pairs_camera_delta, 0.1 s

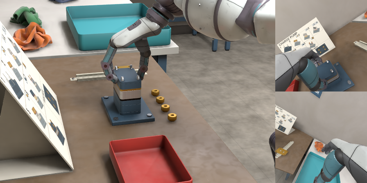R 55 -595 1699, -1 92 40, -99 4 -12, 119, tips 21 -14 152, 30 130 154, 6 130 155. L -30 -48 1277, -3 91 40, 97 -7 24, 53, tips 22 -21 153, 34 -94 154, 9 -95 154. Camera 585, 1 -92 -40

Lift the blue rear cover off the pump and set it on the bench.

R: position x=+0 y=+0 z=+0 | L: position x=+0 y=-11 z=-5 rotation rx=+0.0 ry=-0.1 rz=+0.1 grip=-15 thumb thumb_x=+4 thumb_y=-50 thumb_z=-16 index index_x=-2 index_y=+28 index_z=-6 middle middle_x=-1 middle_y=+26 middle_z=-8
